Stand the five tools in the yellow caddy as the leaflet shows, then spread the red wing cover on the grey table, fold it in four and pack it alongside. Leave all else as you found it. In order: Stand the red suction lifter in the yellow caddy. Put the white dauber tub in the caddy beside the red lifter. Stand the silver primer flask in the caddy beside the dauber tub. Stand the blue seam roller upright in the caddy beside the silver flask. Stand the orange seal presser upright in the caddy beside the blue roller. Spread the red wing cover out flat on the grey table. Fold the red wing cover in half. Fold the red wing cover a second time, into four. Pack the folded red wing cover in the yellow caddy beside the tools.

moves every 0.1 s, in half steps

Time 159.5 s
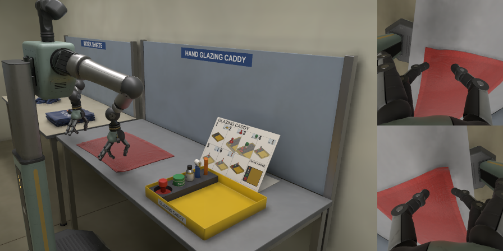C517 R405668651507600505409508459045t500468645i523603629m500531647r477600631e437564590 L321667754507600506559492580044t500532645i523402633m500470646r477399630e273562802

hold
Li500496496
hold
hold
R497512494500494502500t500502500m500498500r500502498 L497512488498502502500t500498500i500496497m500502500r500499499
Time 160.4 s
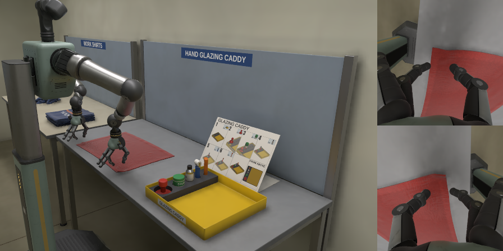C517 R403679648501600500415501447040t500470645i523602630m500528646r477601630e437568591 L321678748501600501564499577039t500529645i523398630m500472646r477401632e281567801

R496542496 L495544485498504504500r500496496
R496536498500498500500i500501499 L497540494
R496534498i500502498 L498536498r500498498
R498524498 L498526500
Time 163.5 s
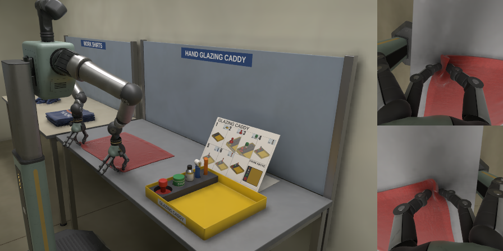C517 R403688648501600501416501445013t500473644i523600632m500504647r477602629e436572593 L321688747501600501564499577005t500520645i523398630m500497647r477398629e284574799

Rt500510498i500501499m500485492r500498502 Lt500474488i500506505m500533475r500506505
Rt500521493i500498502m500472481r500494505 Lt500472487i500506505m500534473r500506505
Rt500529488i500495504m500466472 Li500506505r500506505
Rt500526489i500493505m500469475r500494505 Lt500475488i500506505r500506505
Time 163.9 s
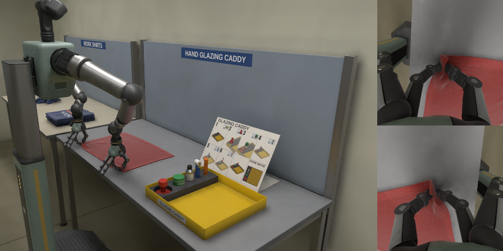C517 R404688648501600501416501445002t500478643i523597634m500497644r477597633e436572593 L321688747501600501564499577000t500517644i523405635m500499645r477405635e284574799

Ri500493505r500494505 Li500507505r500507505
Ri500493505m500469476r500493505 Li500507504r500507504
Ri500493504r500493505 Lr500506504
Ri500493504r500493504 L496502498i500505503r500507504
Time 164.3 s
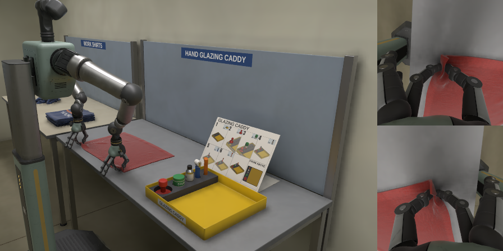C517 R403688648501600501416501445001t500478643i523588640m500497644r477590639e436573593 L321688747500600501564499577000t500517644i523413640m500499645r477412640e284574799

R498496500r500493504 L498498500i500507504r500507504
R502488502i500494503r500494504 L502490504i500507504r500505503
R511474511i500494503r500494503 L509476513r500504502
R518460518 L518460520i500503501
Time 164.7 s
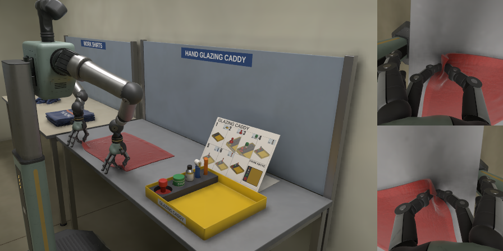C517 R405684650500600500416501445001t500478643i523581644m500497644r477583643e436571593 L322684748500600500564500576000t500516644i523419644m500499645r477418644e284572799

R526448525i500496502r500498501 L526448527500502500500i500503501
R531440531502500500500i500497501r500497501e517468514 L531442533r500502500e509456513
R537440534r500497501 L536440538i500502501
R541442536500502498500r500497501 L540442542502502498500r500502501
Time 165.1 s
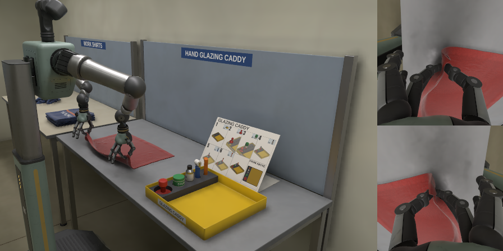C517 R413672657500600501416501445001t500478643i523578645m500497644r477579645e439565595 L330672756501600500565499576000t500516644i523422645m500499645r477421644e285564802

R542444540500502498500r500498501 L544446544
R544448542 L546450547
R548456547 L547454551502502500500
R550464547502500498500 L549464551r500501500
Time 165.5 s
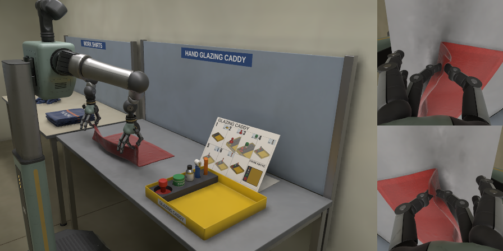C517 R422662665501600501416502446001t500478643i523578645m500497644r477578645e442560600 L339662766501600501566498575000t500516644i523422645m500499645r477422645e286556803

R551472549 L555474554502502498500
R553482549 L555484556e524482502
R553496551500502498500e511494547 L555498556500502498500e532488501
R555510552e511498549 L555510556502502498500
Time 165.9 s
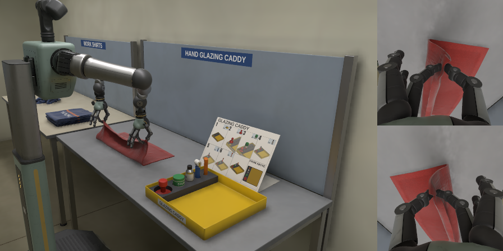C517 R435659678502600502416503447001t500478643i523578645m500497644r477578645e445558608 L353659779502600502567497574000t500516644i523422645m500499645r477423645e291553804

R553522549502500498500 L553522555502502498500
R554530547502500496500 L551532553502502498500
R548536545 L549538549502502498500
R546542543 L546542547
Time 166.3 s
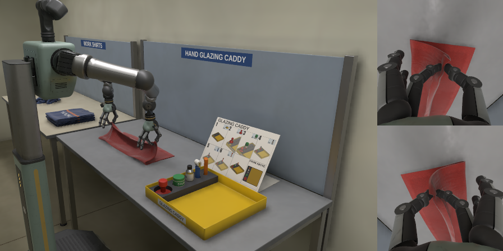C517 R446665687503600503416504447001t500478643i523578645m500497644r477578645e446561619 L363665790503600503568496573000t500516644i523422645m500499645r477423645e300556803

R542544538 L544542544502502498500
R537538534502502498500 L538538538
R526528525 L528528527
R517518516 L515518515
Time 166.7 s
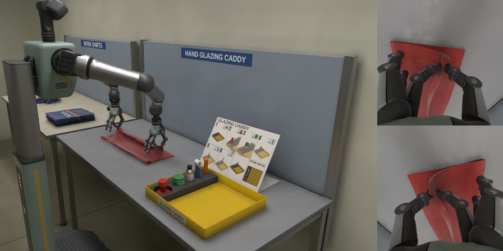C517 R454674695504600503415505447001t500478643i523578645m500497644r477578645e445566628 L372674799503600503569496572000t500516644i523422645m500499645r477423645e308560800

L505506507502500498500
hold
R498498498500500498500 L498498498500502498500
R500498498
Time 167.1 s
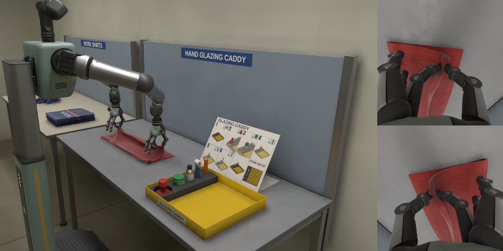C517 R455675696504600504415506447001t500478643i523578645m500497644r477578645e444566629 L373675800504600504569495572000t500516644i523422645m500499645r477423645e309561800

hold
hold
hold
hold
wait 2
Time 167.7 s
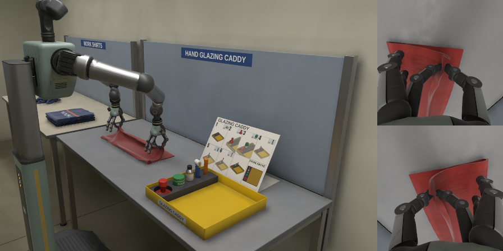C517 R455675696505600503415506447001t500478643i523578645m500497644r477578645e445566629 L373675800504600503569495572000t500516644i523422645m500499645r477423645e308561800

R502504500 L500502502
R506508505502500498500 L502508504
R511516509 L504516504
R517522512502500496500 L507522507500500498500
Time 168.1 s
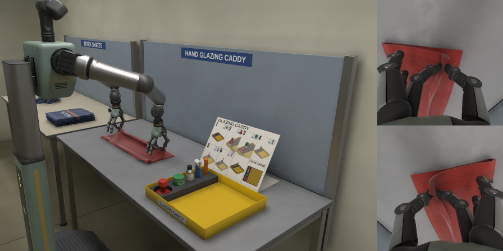C517 R457677697505600504415507447001t500478643i523578645m500497644r477578645e444567631 L373677801504600503569495572000t500516644i523422645m500499645r477423645e310562799

R521526512505500494500 L509524509
R521524512 L509522509502500498500
R515518510502500496500 L506518505
R508510505t500524490m500470476 L502510504m500533475
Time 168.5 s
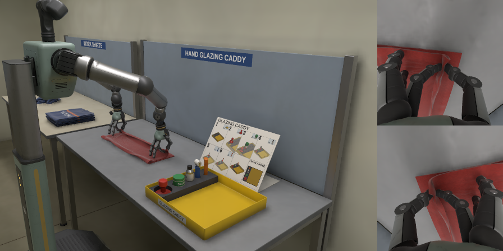C517 R461682701508599506416510447001t500478643i523578645m500497644r477578645e443570634 L375683803505600504569494572000t500516644i523422645m500499645r477423645e312565797

R502504500t500519493i500507497m500480485r500507497 L500502502500500498500t500482492i500494497m500523484r500493497
Rt500509499i500514492m500503498r500514492 Lt500495498i500485491m500501496r500483491
Rt500502501i500519489m500520502r500523485 L498498498t500504501i500481489m500484501r500484491
Rt500500502m500522503r500518487 Lt500505501i500483489m500482501r500485490
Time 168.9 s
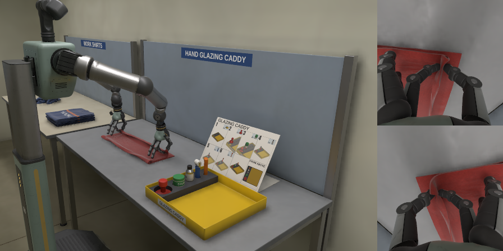C517 R462683701508599507416511447008t500481644i523592637m500507645r477594636e443571634 L376683803506600504569493572007t500516644i523407637m500491645r477408638e312566797

Ri500512492m500521503r500513490 Lt500506502i500488491m500483502r500490492
Ri500508493m500510501 Li500493494m500491501r500491492
Rm500502500 Lt500502501i500496496m500498501r500494495
Lm500501500
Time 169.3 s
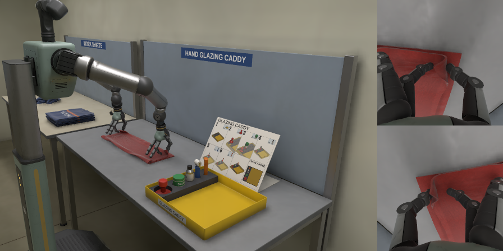C517 R462683701508599507416511447025t500479645i523600632m500521647r477602630e443571634 L376683803506600504569493572024t500521645i523400632m500479647r477399630e312566797

Ri500504496 Li500497497
Ri500504496
Rm500499500 Lm500501500
hold
R498496498t500499499m500501500 Lt500501500m500499500
R498486498t500495499i500504496m500505500 L498488500t500505500m500495500
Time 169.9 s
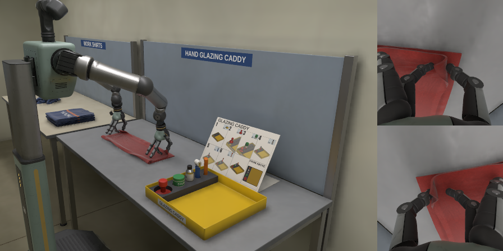C517 R462683701508599507416511447023t500479645i523599633m500520646r477602629e443571634 L376683803506600504569493572023t500521645i523401632m500480647r477397629e312566797

R498472498t500494499m500506500 L498472498t500506500i500496496m500494500
R498454498t500495500 L498452498e499472508
R498438498i500504496 L498436500e493458511
R498428500 L498428500502500500500e489458511
